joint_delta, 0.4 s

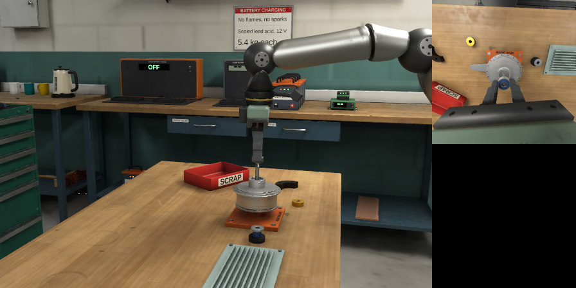R joints 9 28 26 74 -12 81 8, 600 72 162, 1 0 -100, -13 99 0, 26. Torso joints 394. Camera 418 1104 406, 26 -94 -21, -96 -27 0

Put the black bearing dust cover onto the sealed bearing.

R500499500500500500500514
